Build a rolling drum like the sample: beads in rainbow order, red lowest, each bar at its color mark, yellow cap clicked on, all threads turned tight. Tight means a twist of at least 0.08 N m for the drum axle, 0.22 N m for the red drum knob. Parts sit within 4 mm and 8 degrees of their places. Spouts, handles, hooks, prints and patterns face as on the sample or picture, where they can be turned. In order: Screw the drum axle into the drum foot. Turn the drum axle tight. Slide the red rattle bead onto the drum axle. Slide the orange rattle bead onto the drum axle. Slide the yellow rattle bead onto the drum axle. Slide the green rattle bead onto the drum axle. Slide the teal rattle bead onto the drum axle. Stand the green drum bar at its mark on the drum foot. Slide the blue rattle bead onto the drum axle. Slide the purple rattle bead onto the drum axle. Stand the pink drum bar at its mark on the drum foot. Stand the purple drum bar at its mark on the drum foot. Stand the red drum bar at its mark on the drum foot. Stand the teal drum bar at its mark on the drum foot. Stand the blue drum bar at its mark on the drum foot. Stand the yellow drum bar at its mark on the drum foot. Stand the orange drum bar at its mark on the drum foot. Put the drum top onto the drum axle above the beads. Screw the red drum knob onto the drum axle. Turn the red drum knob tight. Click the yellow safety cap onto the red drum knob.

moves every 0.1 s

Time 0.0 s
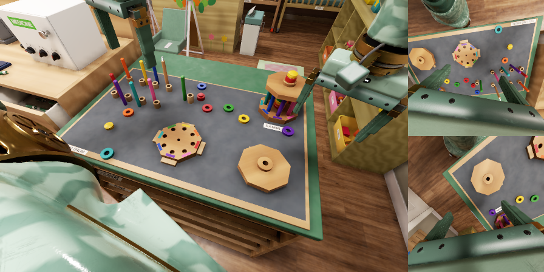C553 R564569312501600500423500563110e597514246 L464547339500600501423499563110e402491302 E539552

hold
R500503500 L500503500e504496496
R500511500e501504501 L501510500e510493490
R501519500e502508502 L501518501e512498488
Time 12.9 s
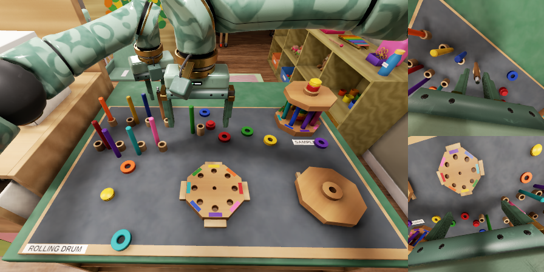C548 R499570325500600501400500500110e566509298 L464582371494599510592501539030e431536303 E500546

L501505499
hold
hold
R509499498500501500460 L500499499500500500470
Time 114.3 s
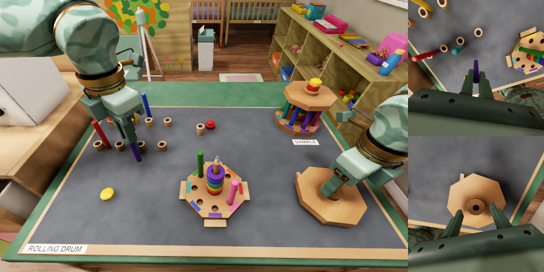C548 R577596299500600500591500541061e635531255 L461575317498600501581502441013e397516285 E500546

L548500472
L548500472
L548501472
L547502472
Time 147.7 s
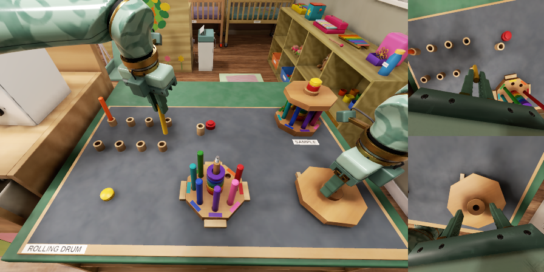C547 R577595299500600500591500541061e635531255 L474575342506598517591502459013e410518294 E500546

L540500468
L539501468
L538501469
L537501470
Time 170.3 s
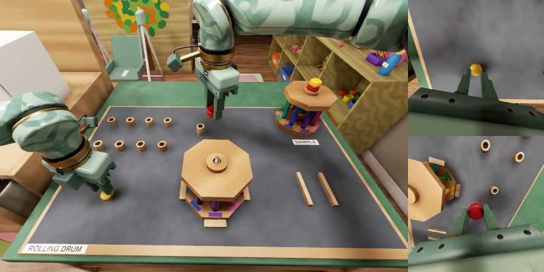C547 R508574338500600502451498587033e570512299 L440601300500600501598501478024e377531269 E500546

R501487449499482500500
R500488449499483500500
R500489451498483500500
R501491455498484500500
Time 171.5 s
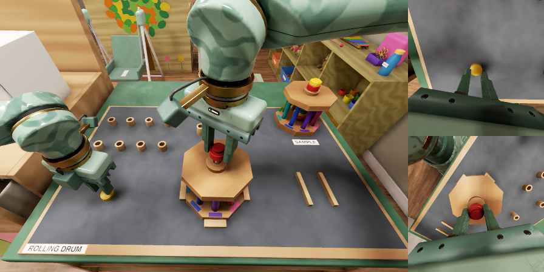C547 R508569303499600500419499559033e581506294 L440601300499600501598501478024e377531269 E500546

R500509500
R500509499
R500507499
R500506499
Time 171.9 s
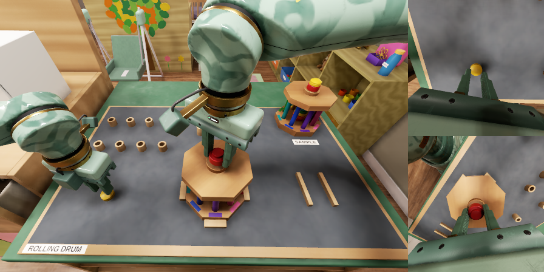C547 R508572303499600500419499559033e580508295 L440601300499600501598501478024e377531269 E500546

R500505500
R500503500
hold
hold
R500502500499508501500
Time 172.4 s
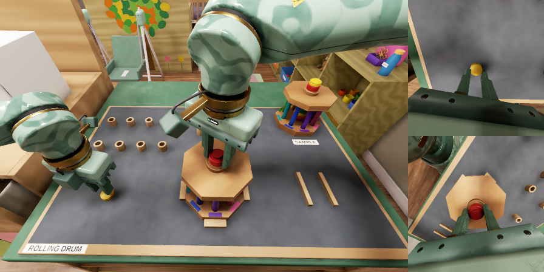C547 R508573303499600500419499559033e580508296 L440601300499600501598501478024e377531269 E500546

R500502499500519501500
R500502499500534500500
R500502500500547500500
R500502500500553500500
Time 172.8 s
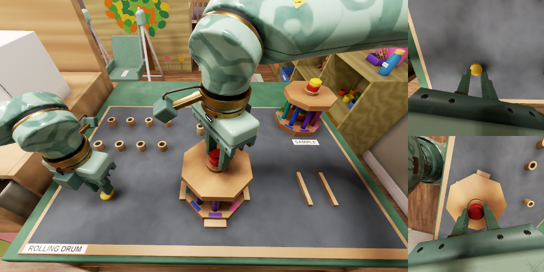C547 R508573303499600500456499590033e581509296 L440601300499600501598501478024e377531269 E500546

R500502499500555500500
R500502499500555500500
R500502499500554500500
R500502499500554500500
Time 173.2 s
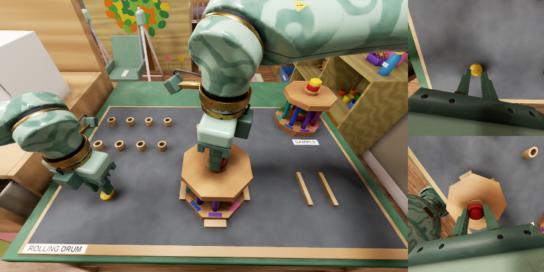C547 R508573303499600502536499593033e581511296 L440601300499600501598501478024e377531269 E500546

R500502499500555500500
R500502499500555500500
R500502499500554500500
R500502499500554501500
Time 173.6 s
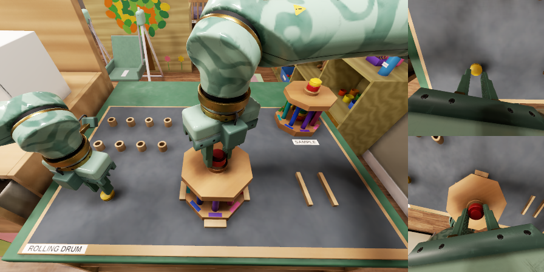C547 R508573303500600502593499537033e581513297 L440601300499600501598501478024e377531269 E500546

R500502499500555501500
R500502499500555500500
R500502499499555500500
R500502499500555501500
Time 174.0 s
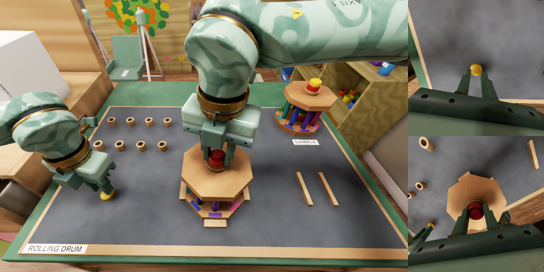C547 R508574303501600502590500457033e580516298 L440601300499600501598501478024e377531269 E500546

R500502499500554500500
R500502500499554500500
R500502500500555500500
R500502499500555500500
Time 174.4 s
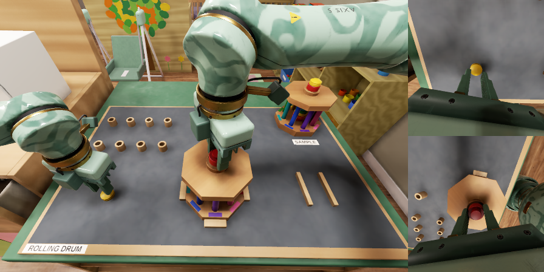C547 R508574303502600501530500405032e580520300 L440601300499600501598501478024e377531269 E500546

R500502499500552500500
R500502500500540501500
R500502500500526501500
R500502500500513500500
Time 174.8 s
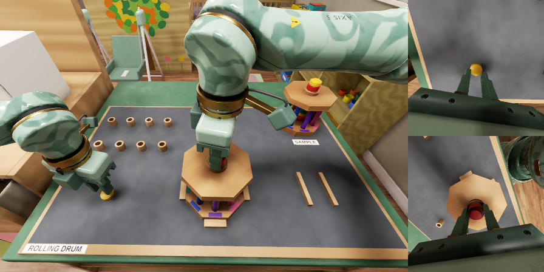C547 R508574303501600500470500404032e580523301 L440601300499600501598501478024e377531269 E500546

hold
hold
R500502500500500500514
hold
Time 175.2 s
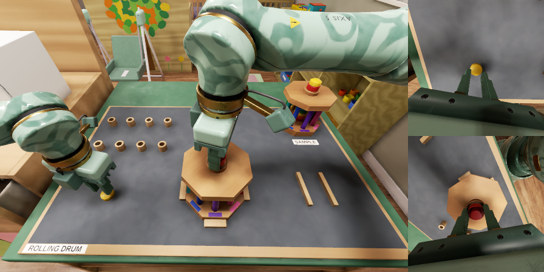C547 R508574303501600500467500406034e580523301 L440601300499600501598501478024e377531269 E500546

hold
R500499499
hold
hold
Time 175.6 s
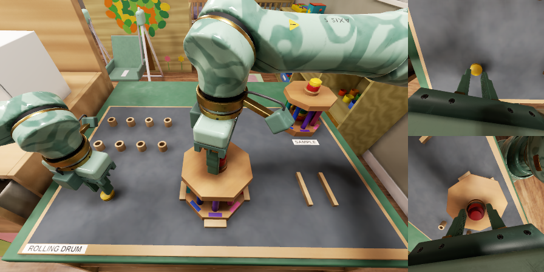C547 R508574303501600500467500406046e580524301 L440601300499600501598501478024e377531269 E500546

R500499500500499500500
R500499499500491500500
R500500499500480500500
R500500499500465501500
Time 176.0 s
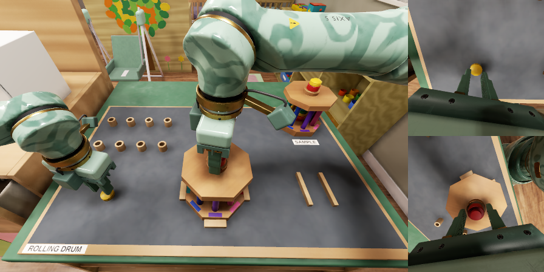C547 R508574303501600500482500402046e580523300 L440601300499600501598501478024e377531269 E500546

R500499499500453501500
R500499500500447501500
R500499500500446500500
R500499500500446500500
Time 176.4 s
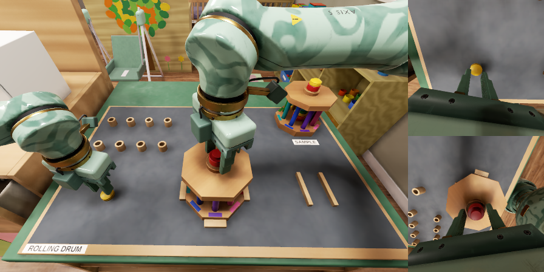C547 R508574303500600501555500417046e580519299 L440601300499600501598501478024e377531269 E500546

R500499499500446500500
R501500499500447500500
R501500500500447500500
R500499500500446500500
